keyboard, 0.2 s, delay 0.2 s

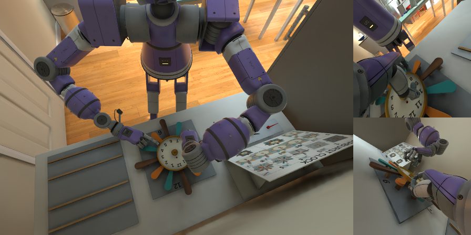R -119 767 269, 48 85 -21, 78 -52 -35, 0, tips 33 78 95, 29 110 121, 5 40 64, -10 37 58. L 79 706 242, 0 100 0, 9 0 -100, 22, tips 17 -21 106, 17 -73 108, 6 -43 74, -10 -40 66. Base. Camera 785, 3 88 48, 100 -3 0

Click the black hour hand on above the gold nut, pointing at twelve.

L> d49 f10 w13 q3
